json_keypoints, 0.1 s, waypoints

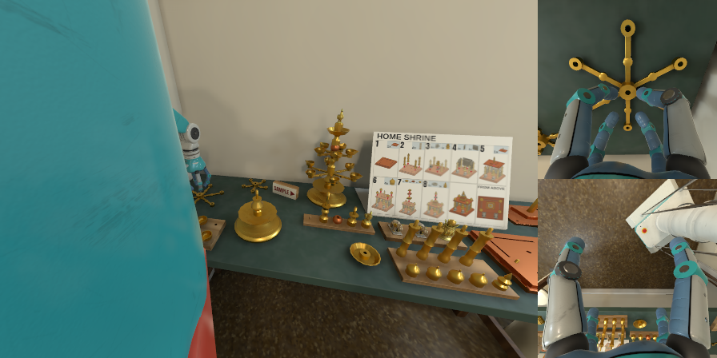R 276 -151 251, 0 0 -100, -8 100 0, 126, tips 0 -73 123, 72 0 123, 0 72 123, -72 0 123. L 185 760 56, 0 0 -100, -100 -6 0, 37, tips 0 25 123, 25 0 123, 0 -25 123, -25 0 123. Base. Head 60 28. Camera 121 79 421, 44 76 -47, 87 -50 0
{"right": {"points": [275.1, -150.6, 371.2, 281.7, -223.6, 251.4, 269.4, -78.0, 251.1], "thumb": [0.0, -72.6, 123.2], "index": [72.4, 0.0, 123.3], "middle": [0.0, 72.4, 123.3], "ring": [-72.4, 0.0, 123.3]}, "left": {"points": [185.2, 759.9, 175.5, 157.1, 758.2, 55.5, 213.8, 761.7, 55.6], "thumb": [0.0, 24.9, 123.2], "index": [25.1, 0.0, 122.8], "middle": [0.0, -25.3, 122.7], "ring": [-24.8, 0.0, 123.0]}, "base": [0.0, 0.0, 0.000], "head": [1.048, 0.492]}

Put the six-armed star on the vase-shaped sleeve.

{"right": {"points": [275.2, -150.5, 371.2, 281.6, -223.5, 251.4, 269.5, -77.9, 251.1]}, "left": {"points": [184.8, 759.7, 155.3, 157.4, 758.3, 35.2, 212.6, 761.8, 35.3], "index": [25.7, 0.0, 122.8], "middle": [0.0, -25.4, 122.7], "ring": [-24.2, 0.0, 122.4]}, "base": [0.7, 0.0, 0.000], "head": [1.042, 0.496]}
